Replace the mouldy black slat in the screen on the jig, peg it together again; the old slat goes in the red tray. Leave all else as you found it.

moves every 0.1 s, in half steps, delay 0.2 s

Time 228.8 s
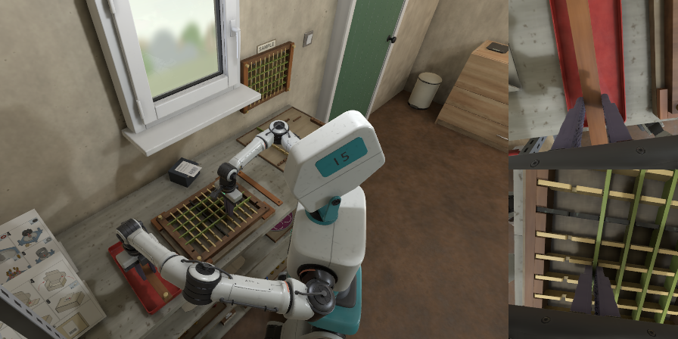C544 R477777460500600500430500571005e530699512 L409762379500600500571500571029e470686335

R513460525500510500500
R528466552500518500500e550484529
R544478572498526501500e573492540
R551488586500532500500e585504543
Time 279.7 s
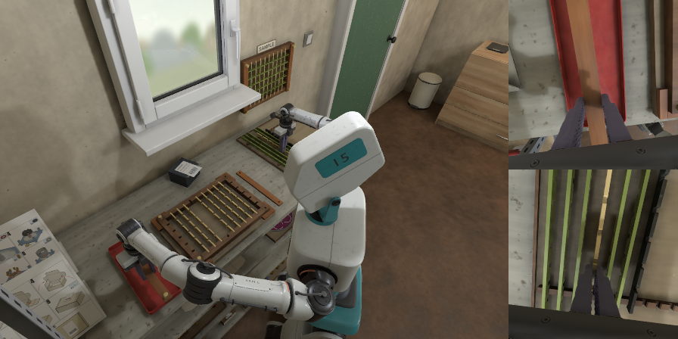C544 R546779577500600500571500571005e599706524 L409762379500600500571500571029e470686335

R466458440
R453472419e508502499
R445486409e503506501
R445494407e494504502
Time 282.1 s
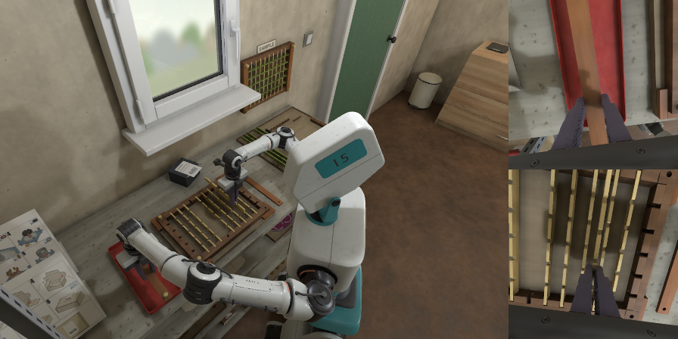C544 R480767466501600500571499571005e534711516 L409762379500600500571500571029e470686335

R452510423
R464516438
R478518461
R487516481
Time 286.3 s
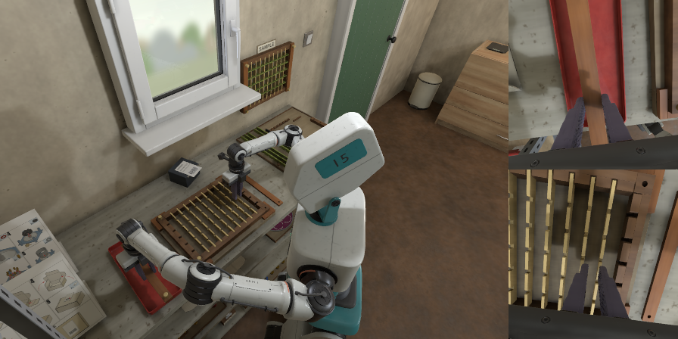C544 R486768481499600500571501571018e546711522 L409762379500600500571500571029e470687335

R547500592
R546500590
R546500590
R547500592
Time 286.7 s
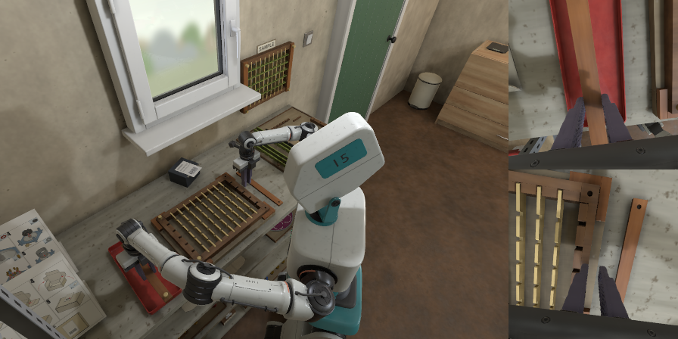C544 R497768502500600500571501571018e565710527 L409762379500600500571500571029e470686335

R547500592
R547500592
R547500592
R547500592
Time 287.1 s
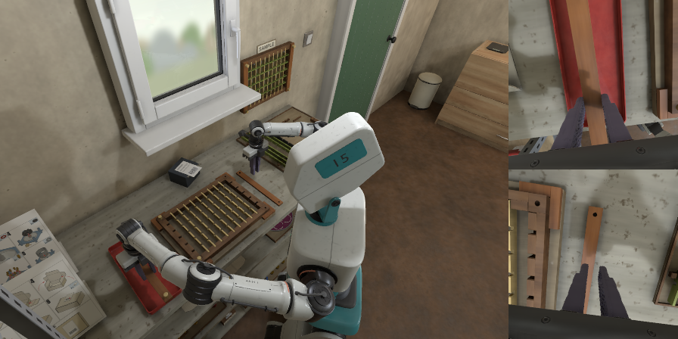C544 R507768522500600499571500571018e580709528 L409762379500600500571500571029e470686335

R546502590
R546502590
R546504590
R546510590
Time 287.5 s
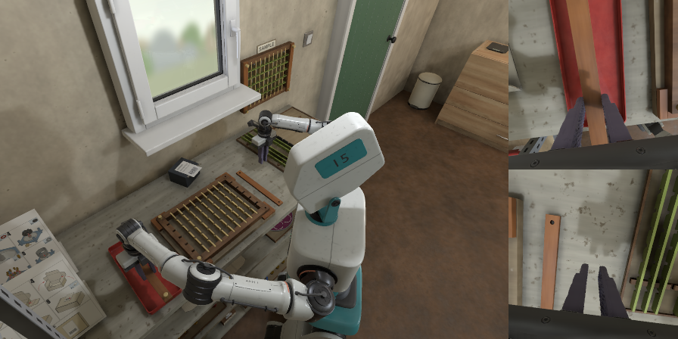C544 R517768542500600499571501571018e590708527 L409762379500600500571500571029e470686335

R541518581
R533524565
R523526543
R511524519
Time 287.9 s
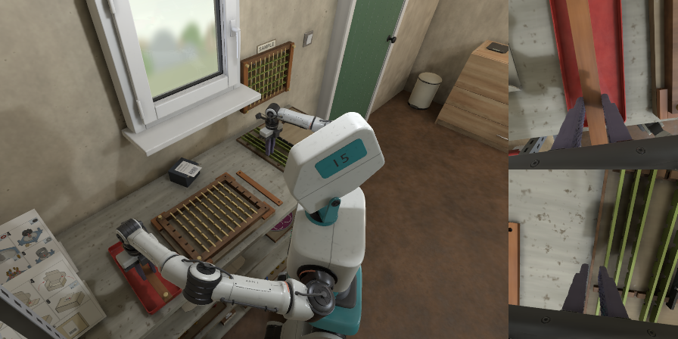C544 R527771561500600499571501571018e593707526 L409762379500600500571500571029e470686335

R505516507
hold
hold
R497500499
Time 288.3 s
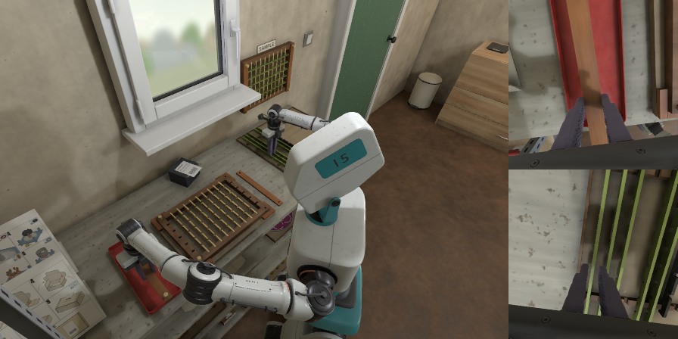C544 R529776565500600500571500571018e593708526 L409762379500600500571500571029e470686335

hold
hold
R500500500
R500504500
R500512500
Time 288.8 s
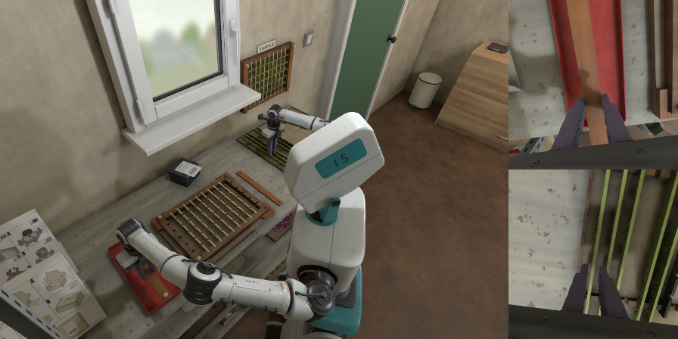C544 R529776565500600500571500571018e593708526 L409762379500600500571500571029e470686335

R500522500
R500530500
R502530499
R500522500
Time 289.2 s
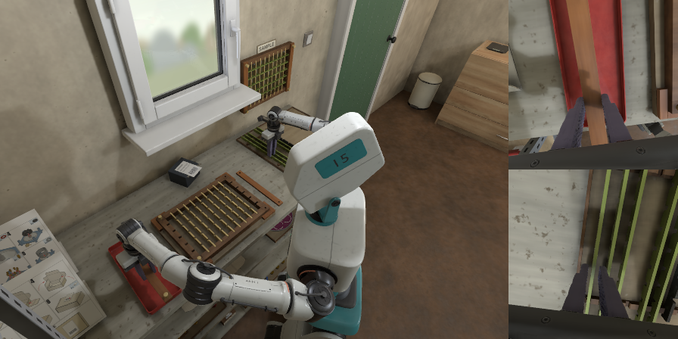C544 R529779565500600500571500571018e593708526 L409762379500600500571500571029e470686335

R500512500
hold
hold
R500500500500500500482
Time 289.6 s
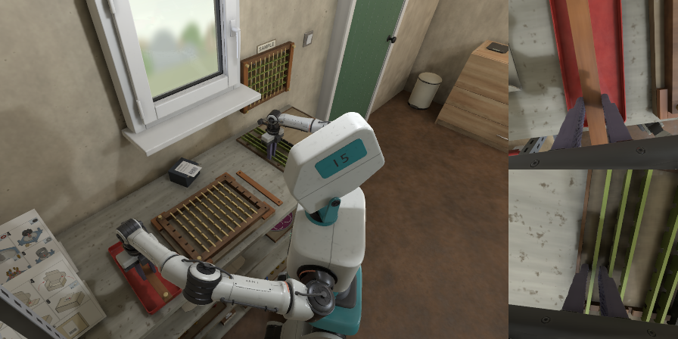C544 R529783565500600500571500571018e592708526 L409762379500600500571500571029e470686335

hold
hold
hold
hold
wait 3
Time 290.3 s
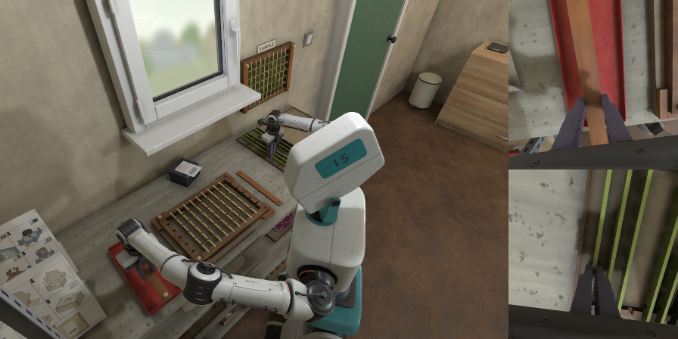C544 R529783565500600500571500571005e592708526 L409762379500600500571500571029e470686335

R500492500
R500482500
R500470500
R499462498
R501448489500496500500
R497440473500490500500
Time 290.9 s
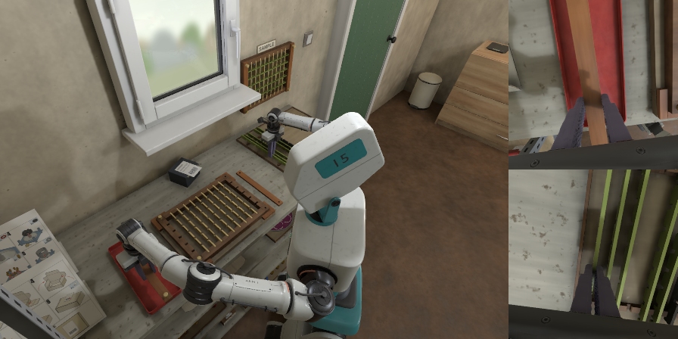C544 R529780565500600500571500571005e593708526 L409762379500600500571500571029e470686335

R492454439500480500500
R486476410500470500500
R481490396500466500500
R479498395497464499500
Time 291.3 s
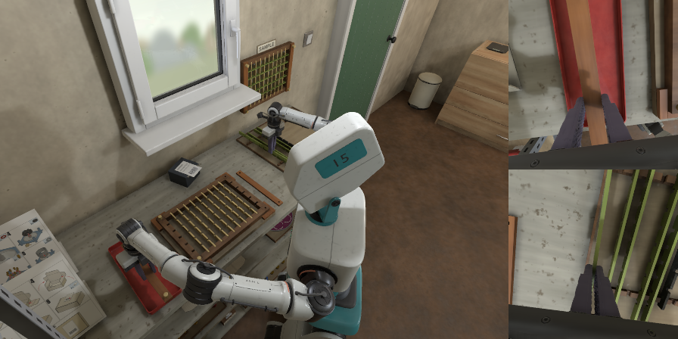C544 R528769561500600500567500575005e595707525 L409762379500600500571500571029e470686335

R471502398497462499500
R464502402498462501500
R460500408498462501500
R457500413497462499500
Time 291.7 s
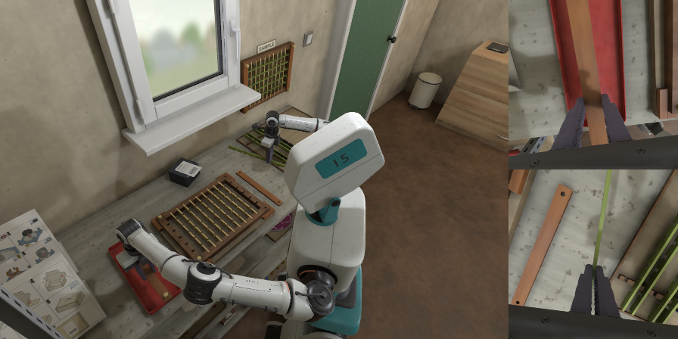C544 R524767539500600501545499589005e597706525 L409762379500600500571500571029e470687335

R451502420497462499500e443508511
R444502424498462501500e436502510 Le500494500
R440500430498464501500
R435498436500464500500
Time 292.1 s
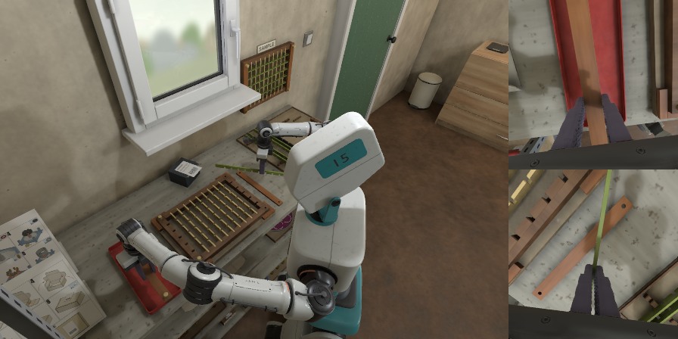C544 R515767519500600501517499599005e587708527 L409762379500600500571500571029e470686335

R430500439500462500500
R424500446499462503500
R419498450499464503500
R414498454501464502500e408500479
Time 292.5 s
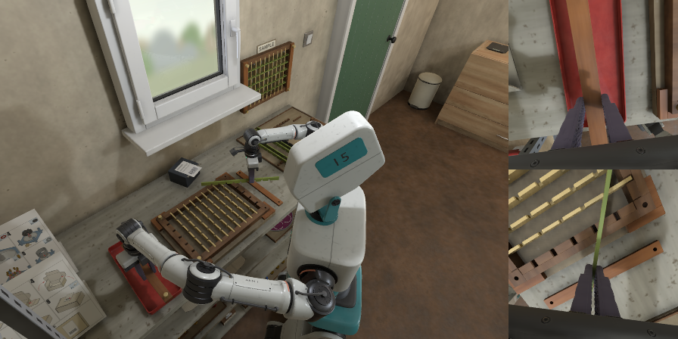C544 R501767503501600500488500599005e568710527 L409762379500600500571500571029e470686335

R408500460501462502500e405494471
R403500466501462502500
R401500471501464502500
R400500475501466502500
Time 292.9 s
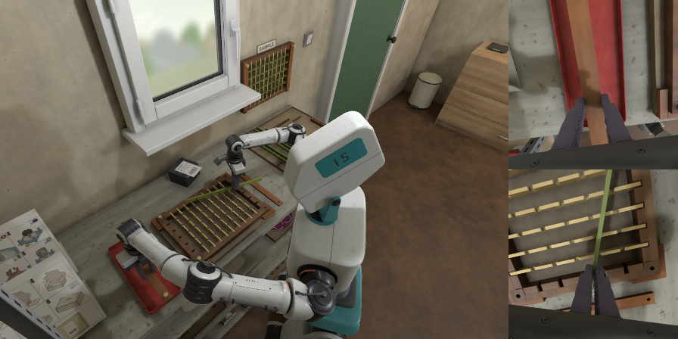C544 R480767491501600500456500590005e547710522 L409762379500600500571501571029e470686335

R411508482501470502500
R430516486499476503500
R458522494499486503500
R480522498501494502500
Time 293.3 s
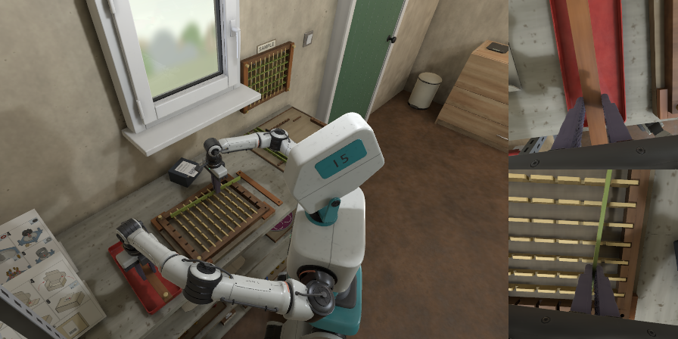C544 R459768485501600500434501575005e528710511 L409762379500600500571500571029e470686335

hold
R500504500
hold
hold
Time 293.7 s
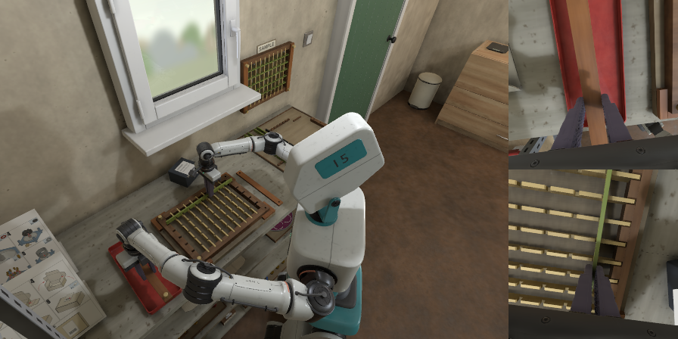C544 R453772484501600500429500571005e524711508 L409762379500600500571500571029e470686335

R501500502
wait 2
R500504500
R500506500
R500510500
R500514500
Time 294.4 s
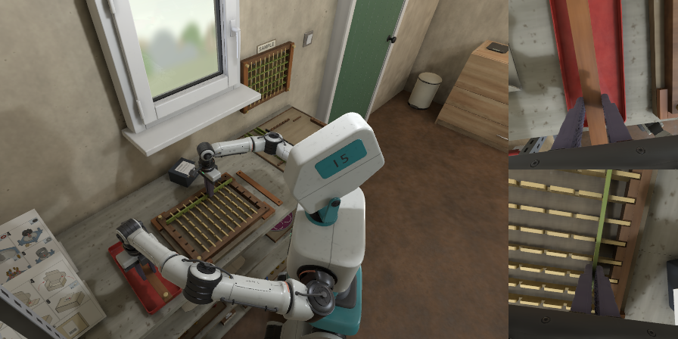C544 R453772484500600500429500571005e524711508 L409762379500600500571500571029e470686335

R500518500
R500520500
R500518500
R500516500
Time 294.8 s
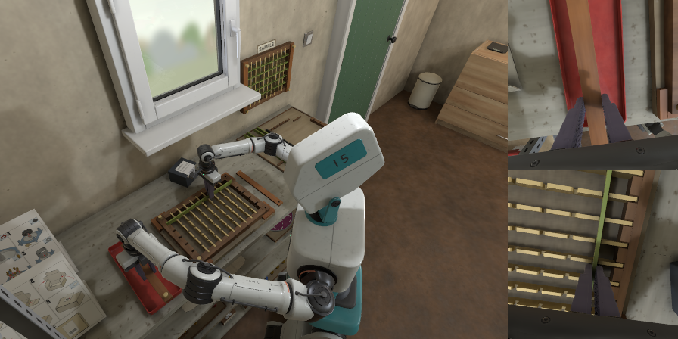C544 R453775484500600500429500571005e524713508 L409762379500600500571500571029e470686335

hold
R500502500
hold
hold
